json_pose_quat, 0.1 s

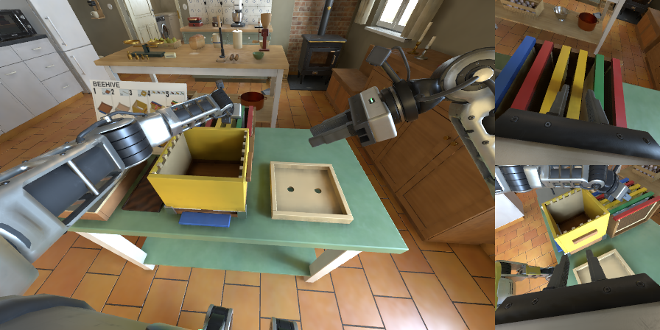R 435 -90 300, 13 75 -64, 99 -17 0, 32. L 749 187 147, 76 7 -65, 10 -100 0, 33. Base. Head 9 46. Camera 120 12 514, 69 11 -72, 16 -99 0
{"right": {"position": [0.435, -0.090, 0.300], "rotation": [0.273, -0.695, -0.583, -0.322], "gripper": 0.032}, "left": {"position": [0.749, 0.187, 0.147], "rotation": [0.020, -0.907, -0.046, -0.419], "gripper": 0.033}, "base": [0.000, 0.000, 0.000], "head": [0.156, 0.802]}

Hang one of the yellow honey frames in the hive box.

{"left": {"gripper": 0.000}, "head": [0.153, 0.802]}
